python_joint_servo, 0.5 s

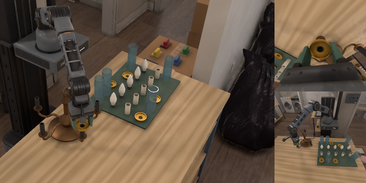R joints 38 55 66 0 52 0, 544 -374 160, 11 -9 -99, -61 -79 0, 59. Torso joints 588. Base. Camera 1191 -1239 1259, -33 69 -64, 87 49 9
arm.servo_j([0.658, 0.953, 1.144, -0.002, 0.903, 0.005])
arm.gripper.move(0.059)
torso.move(0.588)
base.move(0.000, 0.000, 0.000)

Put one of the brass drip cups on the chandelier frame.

arm.servo_j([0.656, 0.965, 1.144, -0.002, 0.891, 0.007])
arm.gripper.move(0.053)
